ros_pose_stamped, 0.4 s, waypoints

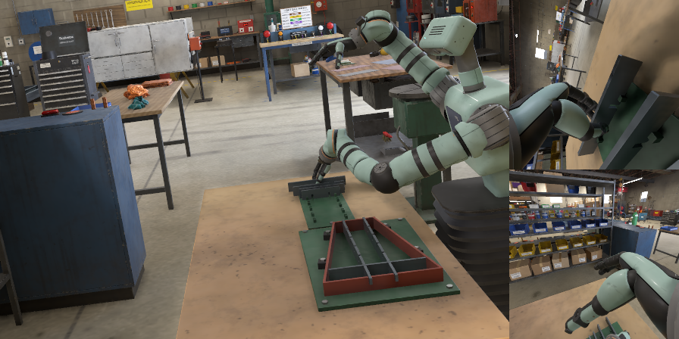R 503 -44 431, 54 51 -67, 75 -66 10, 81, tips 13 -10 103, 18 89 104, 3 90 105. L 562 -175 29, 45 -3 -89, -7 99 -7, 15, tips 13 -25 105, 18 -54 105, 4 -53 105. Base. Camera 587 1932 646, 8 -96 -25, -99 -5 -13
right_pose: {position: {x: 0.5031, y: -0.0444, z: 0.4313}, orientation: {x: -0.823, y: -0.396, z: -0.388, w: 0.123}}
right_gripper: {position: 0.0806}
right_thumb: {thumb_x: 0.0126, thumb_y: -0.0103, thumb_z: 0.1033}
right_index: {index_x: 0.0178, index_y: 0.0890, index_z: 0.1043}
right_middle: {middle_x: 0.0034, middle_y: 0.0896, middle_z: 0.1053}
left_pose: {position: {x: 0.5615, y: -0.1747, z: 0.0289}, orientation: {x: -0.044, y: 0.971, z: -0.026, w: 0.232}}
left_gripper: {position: 0.0154}
left_thumb: {thumb_x: 0.0128, thumb_y: -0.0253, thumb_z: 0.1046}
left_index: {index_x: 0.0177, index_y: -0.0536, index_z: 0.1054}
left_middle: {middle_x: 0.0040, middle_y: -0.0531, middle_z: 0.1050}
base: {forward: 0.0000, left: 0.0000, turn_left: 0.000}

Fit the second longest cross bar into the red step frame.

right_pose: {position: {x: 0.5032, y: -0.0444, z: 0.4312}, orientation: {x: -0.823, y: -0.396, z: -0.388, w: 0.123}}
left_pose: {position: {x: 0.5615, y: -0.1750, z: 0.0283}, orientation: {x: -0.044, y: 0.971, z: -0.026, w: 0.232}}
left_gripper: {position: 0.0037}
left_thumb: {thumb_x: 0.0128, thumb_y: -0.0314, thumb_z: 0.1046}
left_index: {index_x: 0.0177, index_y: -0.0467, index_z: 0.1055}
left_middle: {middle_x: 0.0035, middle_y: -0.0477, middle_z: 0.1050}
base: {forward: 0.0001, left: 0.0001, turn_left: 0.000}
